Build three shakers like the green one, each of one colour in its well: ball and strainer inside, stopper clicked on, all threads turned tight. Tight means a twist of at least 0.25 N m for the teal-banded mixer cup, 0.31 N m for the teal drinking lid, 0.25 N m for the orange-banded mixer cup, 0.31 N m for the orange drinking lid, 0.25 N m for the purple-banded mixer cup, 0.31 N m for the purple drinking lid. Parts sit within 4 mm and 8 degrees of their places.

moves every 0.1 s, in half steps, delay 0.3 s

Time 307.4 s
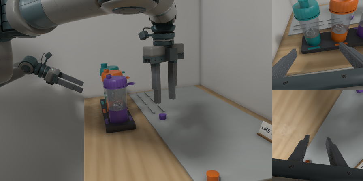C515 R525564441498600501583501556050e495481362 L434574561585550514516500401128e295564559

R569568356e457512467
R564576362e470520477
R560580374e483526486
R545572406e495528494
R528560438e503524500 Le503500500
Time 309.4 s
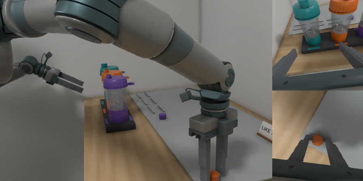C515 R546601397499600500583501556050e485492354 L434574561585550514516500401128e295564559

R498498499500500500490
R498494499500500500490
R497478500500500500490
R492458507
R477428533e487474490
R461406563
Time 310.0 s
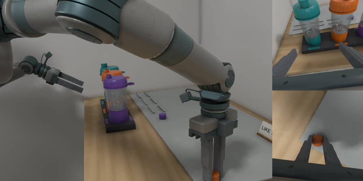C515 R546601397499600500583501556031e486491354 L434574561585550514516500401128e295564559

R445398594
R433402612e509464507
R427408626e522476517
R424414631e533486526
R421418634e546492536
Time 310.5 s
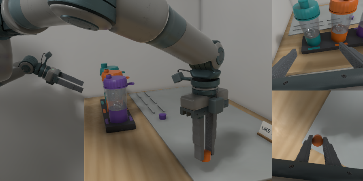C515 R541587406499600500583500556031e484486353 L434574561585550514516500401128e295563558

R420422635e559496548
R419426637e571502562
R419430637e581506578
R418432639e588512589
R418434639e595516612
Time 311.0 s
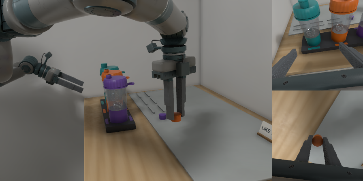C515 R526569434500600500583500556031e491482359 L434574561585550514516500401128e295564559

R416436640e599522630
R416440640
R415442642
R415444642
R414448643
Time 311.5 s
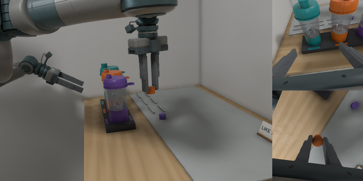C515 R510555463499600500583501556031e510484379 L434574561585550514516500401128e295564559

R414450643
R416456645
R414462646
R414474643
R417488636
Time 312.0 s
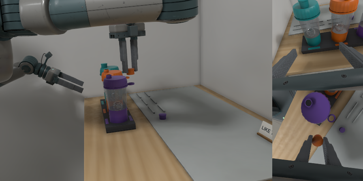C515 R492543497499600500583501556031e529488426 L434574561585550514516500401128e295564558

R435508604e485504640
R456524567
R478522531
R491512511
hold
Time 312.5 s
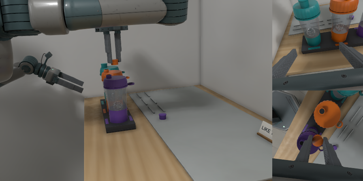C515 R477541524499600499583501556031e529490461 L434574561585550514516500401128e295564559

hold
hold
hold
hold
R489498507
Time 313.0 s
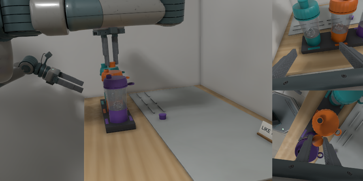C515 R475543527499600500583501556031e529490462 L434574561585550514516500401128e295564559

R481498521
R465500541
R457504555
R458510554
R467514540501500498500
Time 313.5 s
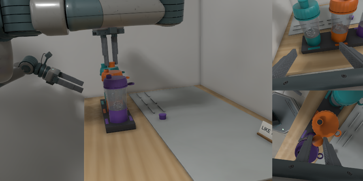C515 R474543528499600500583501556031e528491464 L434574561585550514516500401128e295564559

R481518521
R489518507
R496520499
R497518498
R498512499
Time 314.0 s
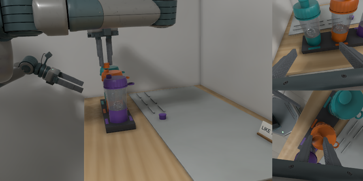C515 R468546538499600500583501556031e525492476 L434574561585550514516500401128e295564559

hold
hold
hold
R497508498
R497518498
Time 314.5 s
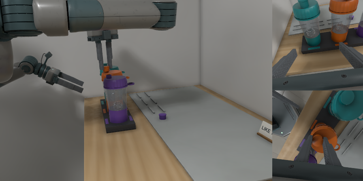C515 R467549538499600500583500556031e525494476 L434574561585550514516500401128e295564559

R497526498
R498526499
R498528499
R498524499
R498518499
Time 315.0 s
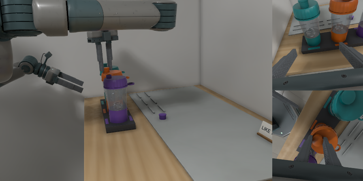C515 R467551538500600501583500556031e525495476 L434574561585550514516500401128e295564559

R498508499
R498500499
R498492499
hold
hold
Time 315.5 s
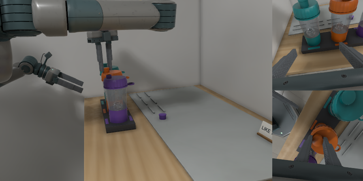C515 R467551538499600500583500556031e525495477 L434574561585550514516500401128e295564559

R497492498
R497492498
hold
hold
R498500499
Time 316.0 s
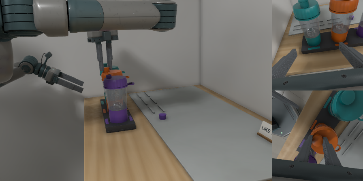C515 R467550538499600500583500556031e525495477 L434574561585550514516500401128e295564559

R500502500
hold
R498500499500500500515
hold
hold
hold
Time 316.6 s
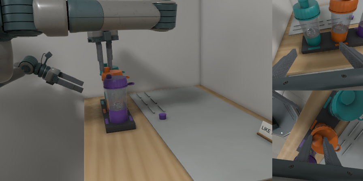C515 R468551538499600500583501556033e525495476 L434574561585550514516500401128e295564559

R498496499
R498478499
R505460496
R540450481
R583454461500500500504e526472421
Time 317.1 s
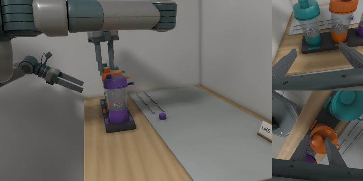C515 R468550538499600500583501556046e525495476 L434574561585550514516500401128e295564559

R620480444
R640508434
R645538430
R644560432
R639580436
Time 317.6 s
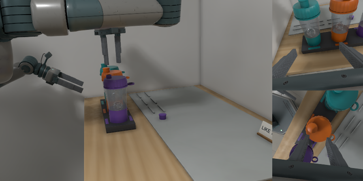C515 R479543534499600500583501556050e528491465 L434574561585550514516500401128e295565559

R629594441
R616610446e497512416
R604626451e496508436
R582638460e495516464
R561642471
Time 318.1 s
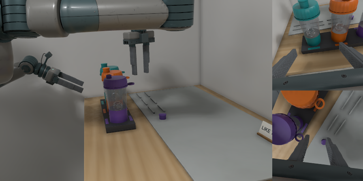C515 R511558519498600500583502556050e530495434 L434574561585550514516500401128e295565559

R535620481
R516590489
R504550495
R498522499
hold
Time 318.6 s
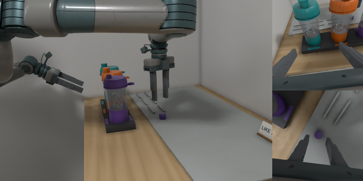C515 R525584512498600500583502556050e530498429 L434574561585550514516500401128e295564559

hold
hold
hold
hold
hold
R496496499
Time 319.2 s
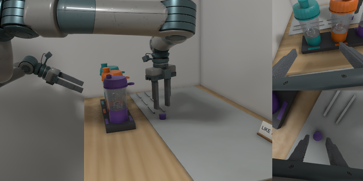C515 R526590512499600500583501556050e530500430 L434574561585550514516500401128e295564559

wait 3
R498516499
R500536497
R500552497
R497554498
R498540499
R498524499
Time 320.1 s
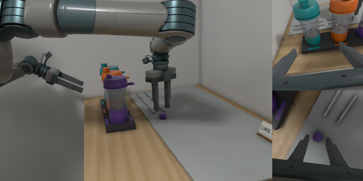C515 R526595512499600500583501556050e529501431 L434574561585550514516500401128e295564559

hold
R496502499501500498460
R497498498500500500460
R497498498500500500461
hold
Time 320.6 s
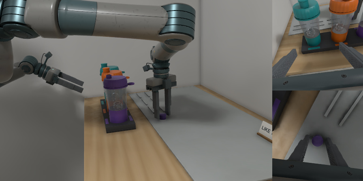C515 R526601512499600500583501556039e529503432 L434574561585550514516500401128e295564559

R498494499
R498482499
R495460496
R488426483
R477396467
R465378447
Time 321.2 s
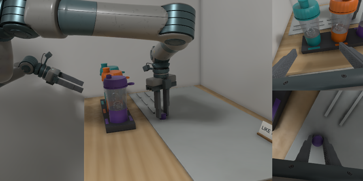C515 R526600512499600500583501556031e529502431 L434574561585550514516500401128e295564559

R452372435
R438372429
R429374432
R417376438
R405380446
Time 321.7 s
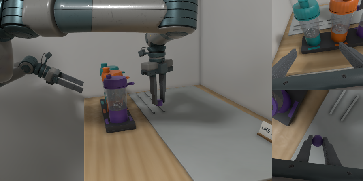C515 R520578503500600501583500556031e528493418 L434574561585550514516500401128e295564559

R394384458
R385392472
R380406488
R379426502
R401458510e518500585 Le503500500
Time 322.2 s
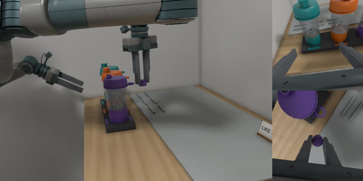C515 R504555493500600501583500556031e526489410 L434574561585550514516500401128e295564559

R431488510
R461502505
hold
hold
hold
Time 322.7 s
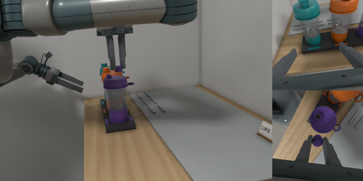C515 R483542493500600500583500556031e529489423 L434574561585550514516500401128e295564559

hold
hold
R489498511
R480500525
R466502547
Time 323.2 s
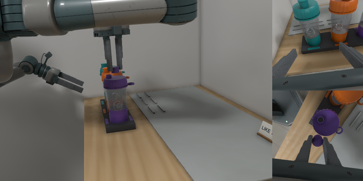C515 R481543493499600500583501556031e529489425 L434574561585550514516500401128e295564559

R456506560
R457510558
R467514543
R480518522
R489518507
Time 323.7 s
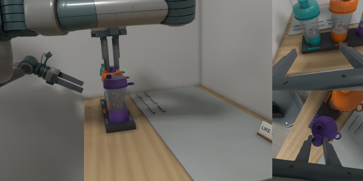C515 R477544500499600500583501556031e530490436 L434574561585550514516500401128e295564559

R494520501
R496518499
R497514500
hold
hold
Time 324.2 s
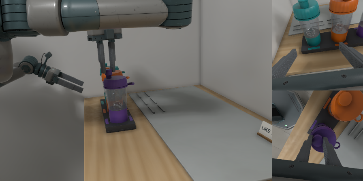C515 R473547506499600500583501556031e531493444 L434574561585550514516500401128e295564559

hold
hold
hold
R497506498
R497516498
R497524498
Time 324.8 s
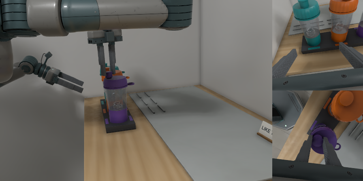C515 R473549506499600500583501556031e531493444 L434574561585550514516500401128e295564559

R498526499
R498528499
R498526499
R498518499
R498510499
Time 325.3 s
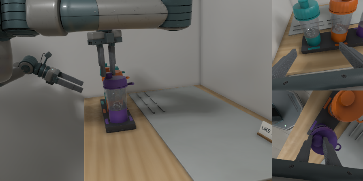C515 R473551506499600501583500556031e531494444 L434574561585550514516500401128e295564559

R498500499
R498492499
hold
hold
hold
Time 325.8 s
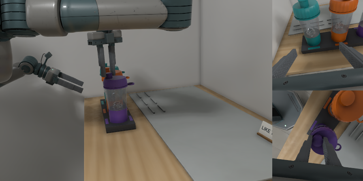C515 R473551506499600500583501556031e531494444 L434574561585550514516500401128e295565559

hold
hold
hold
R498498499
R500500500
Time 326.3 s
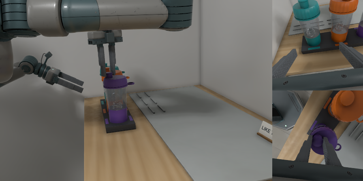C515 R473550506499600500583501556031e531494444 L434574561585550514516500401128e295564559

hold
R498500499501500498515
hold
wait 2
R498496499
R497482498
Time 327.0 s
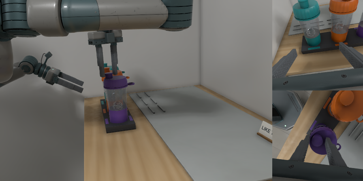C515 R473550506499600501583500556046e531494444 L434574561585550514516500401128e295564559

R503464500
R526442505
R557426511
R587426515
R603436517
R593454514
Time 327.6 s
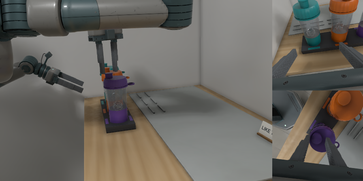C515 R475546506499600501583500556046e531492443 L434574561585550514516500401128e295564559

R570470511498500499500e498490483
R538484507e498492496
hold
hold
hold
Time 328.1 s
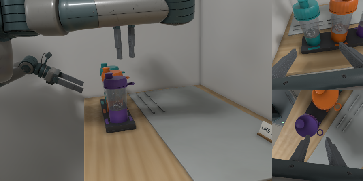C515 R493534509498600501583501556046e530489436 L434574561585550514516500401128e295564559

hold
hold
hold
hold
hold
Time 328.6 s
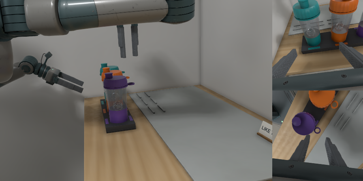C515 R495533510499600500583501556046e530488436 L434574561585550514516500401128e295564559

hold
hold
hold
hold
hold
